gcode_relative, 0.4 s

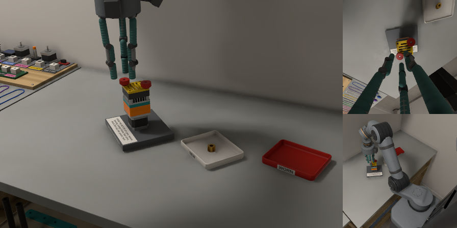R 578 -32 160, -1 -1 -100, -10 -99 1, 34. Base. Camera -217 -584 535, 78 42 -46, 46 -89 -3

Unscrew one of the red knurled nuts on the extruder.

G91 G1 X-0.1 Y-0.1 Z-5.4 A0.0 B0.0 C-2.0 S34.0
